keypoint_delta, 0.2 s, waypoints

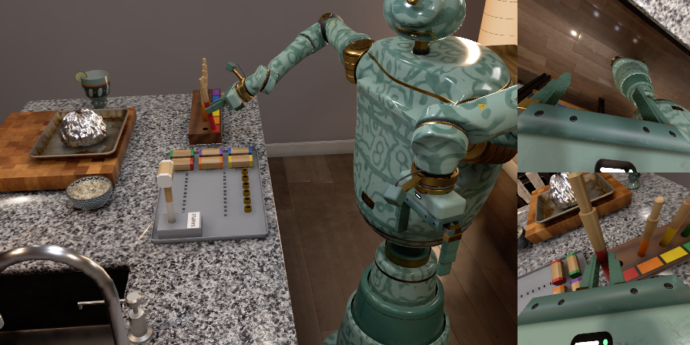R -171 697 1565, -84 51 16, 19 -1 98, 17. L 262 564 691, 0 100 0, -34 0 94, 110. Base. Camera 837, -1 52 86, 100 2 0

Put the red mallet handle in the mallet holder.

R513508514493481520487481487 L500500500 B500500500
